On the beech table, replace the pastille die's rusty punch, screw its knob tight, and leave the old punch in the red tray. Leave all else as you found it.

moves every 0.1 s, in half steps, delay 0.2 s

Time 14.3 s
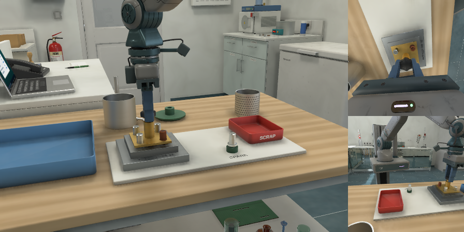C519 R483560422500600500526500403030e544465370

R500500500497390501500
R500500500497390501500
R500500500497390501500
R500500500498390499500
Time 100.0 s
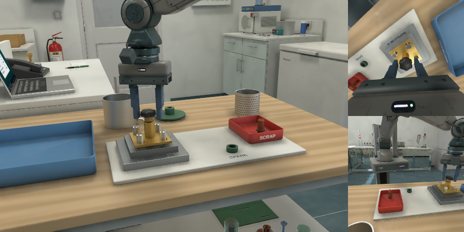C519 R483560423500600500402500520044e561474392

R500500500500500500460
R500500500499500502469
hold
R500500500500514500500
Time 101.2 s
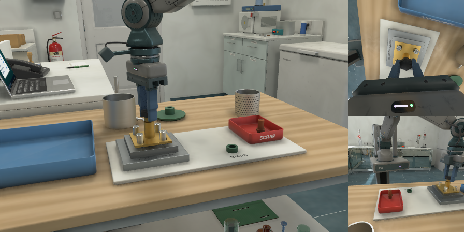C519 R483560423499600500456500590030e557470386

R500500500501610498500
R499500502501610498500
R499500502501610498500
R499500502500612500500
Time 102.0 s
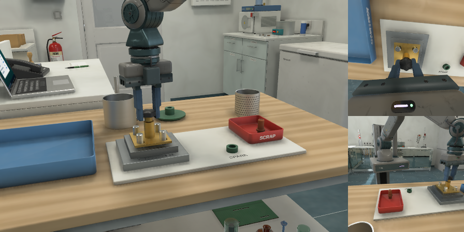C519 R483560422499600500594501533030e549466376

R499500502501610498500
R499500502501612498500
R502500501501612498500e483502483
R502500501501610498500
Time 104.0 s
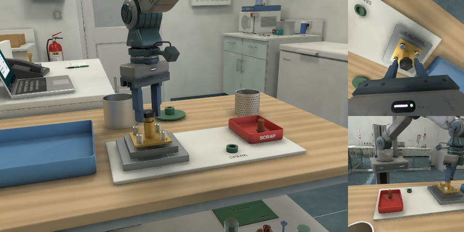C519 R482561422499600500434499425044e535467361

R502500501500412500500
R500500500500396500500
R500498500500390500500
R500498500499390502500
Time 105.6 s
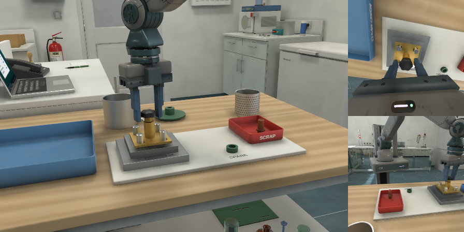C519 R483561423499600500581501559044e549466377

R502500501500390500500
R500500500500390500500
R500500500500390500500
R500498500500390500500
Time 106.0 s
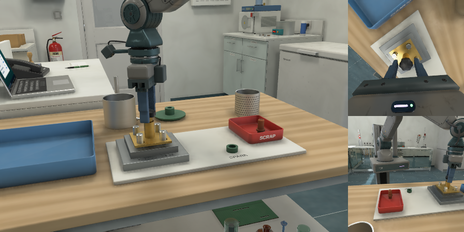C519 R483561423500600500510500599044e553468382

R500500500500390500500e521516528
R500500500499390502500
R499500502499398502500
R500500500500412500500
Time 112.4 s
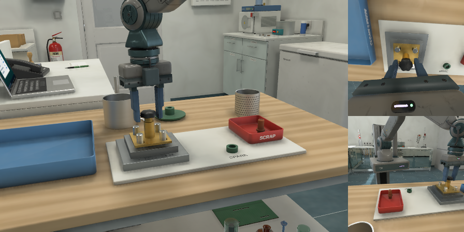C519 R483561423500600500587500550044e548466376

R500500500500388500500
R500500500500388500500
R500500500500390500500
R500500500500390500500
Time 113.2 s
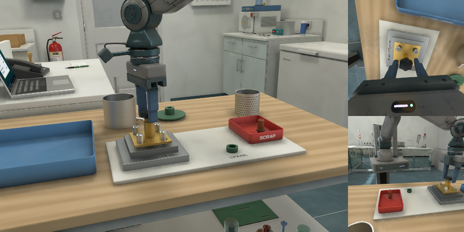C519 R483561422499600500441500581044e556470386

R498500499500412500500
R500498500500444500500
R500500500500478500500
hold
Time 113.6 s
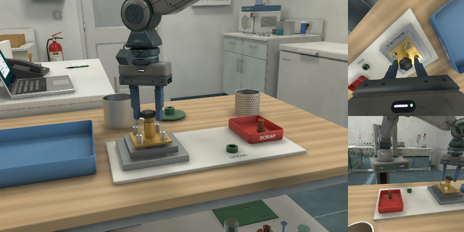C519 R483561423500600500403500523044e560473390

hold
R500500500500502500460
R500500500500502500460
R500500500500500500468
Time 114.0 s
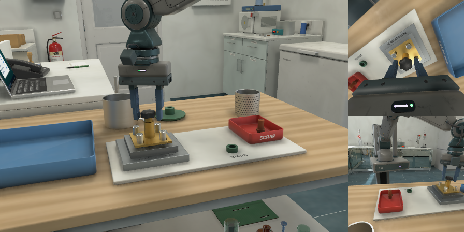C519 R483561423500600500402500519044e560474391

hold
R500500500499502502500
R500500500500532500500
R500500500500568500500
R500500500500592500500
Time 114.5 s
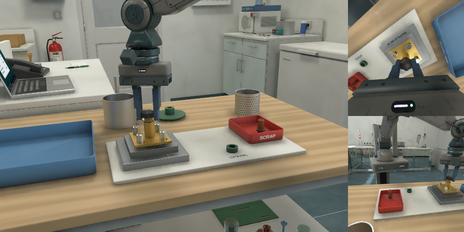C519 R483561423500600500402500520030e560473391

R500500500500604500500
R500500500500610500500
R500500500500610500500e486488481
R500500500501610498500
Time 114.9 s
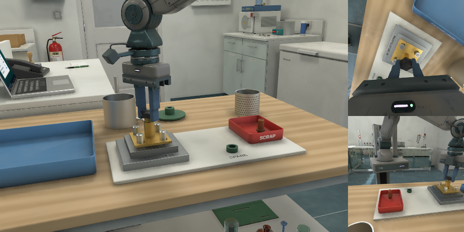C519 R483561423500600500433500574030e557471387

R500500500501610498500
R500500500501610498500
R500500500501610498500
R500500500501612498500
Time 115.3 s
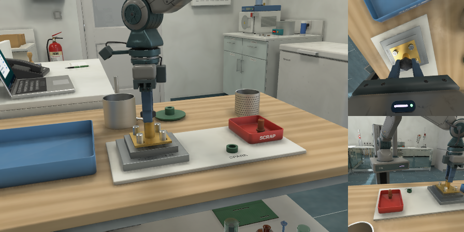C519 R483561422499600500510500600030e553468382

R500500500499612497500
R500500500499610497500
R500500500499610497500e483498483
R500500500499610497500
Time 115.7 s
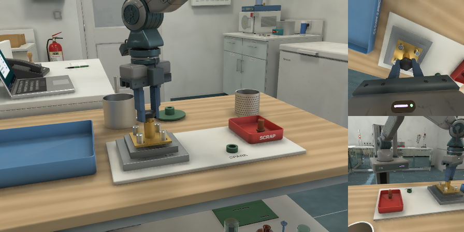C519 R483561422499600500581501559030e549466377

R499500502499610497500
R501500503501612498500
R502500501501610498500
R502500501501604498500
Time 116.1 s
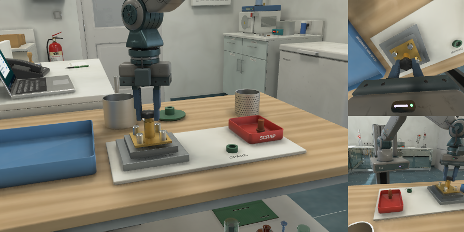C519 R483561422499600500598501480030e545465373

R502500501501596498500
R502500501501584498500
R502500501500570500500
R502500501500564500500
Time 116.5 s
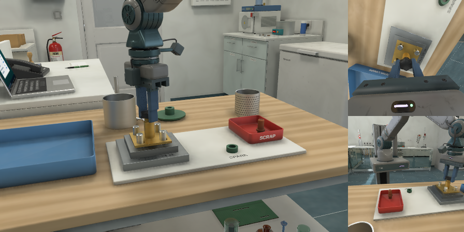C519 R482561422499600500556501417030e541465367

R500500500500562500500
R500500500501546498500
hold
R502500501500510500500
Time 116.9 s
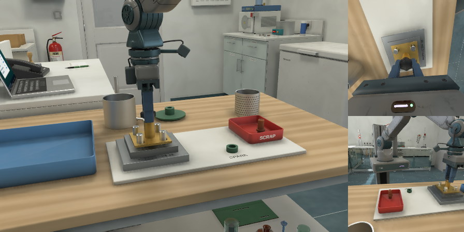C519 R482561422499600500513500401030e538466365

R500500500500500500500
hold
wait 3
R500500500500500500530
hold
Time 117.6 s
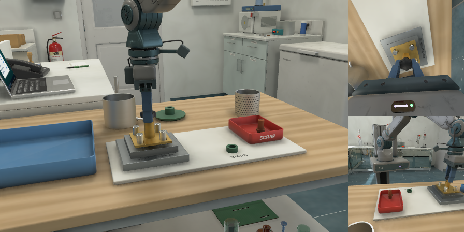C519 R482561422499600500506500400030e538466364

hold
hold
hold
R500494500
R500486500
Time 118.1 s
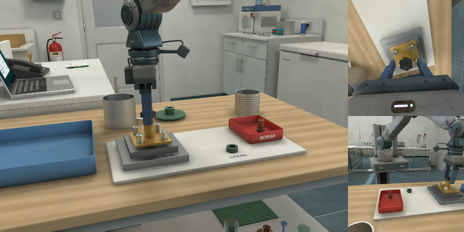C519 R482561422499600500506500400060e538466364

R500474500
R500466500500500500540
R503454499500500500540
R507444494500500500529
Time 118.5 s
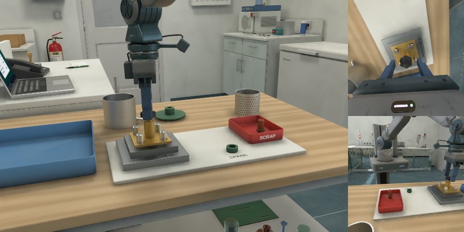C519 R482557422499600500506500400065e538465364

R517438483
R531438471
R547444458
R557454450
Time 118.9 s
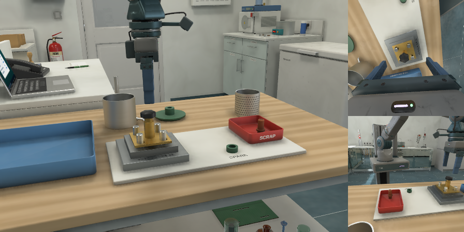C519 R485545420499600500506500400110e542459360

R554468451
R548480457
R537488467
R529490475
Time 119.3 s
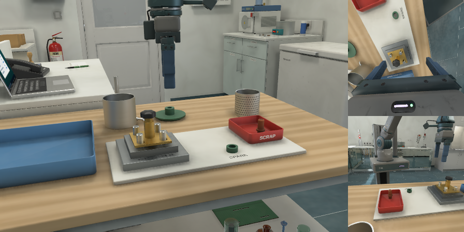C519 R497536410499600500506500400110e552446351

R520494482
R513496488
R507498494
R503500497
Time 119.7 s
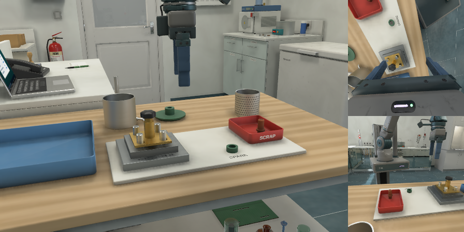C519 R503534405499600500506500400110e558441347

R501500498
hold
hold
hold
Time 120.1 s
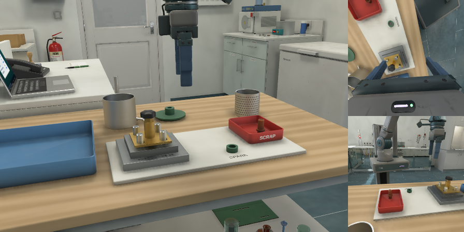C519 R503534404499600500506500400110e559440346

hold
hold
hold
hold
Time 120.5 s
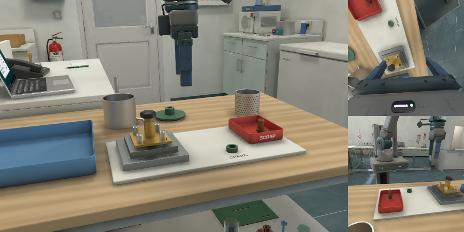C519 R503534404499600500506500400110e559440346

hold
hold
hold
hold
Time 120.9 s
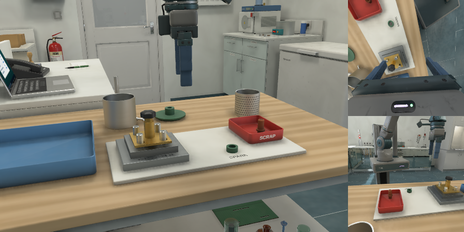C519 R503534404499600500506500400110e559440346

done
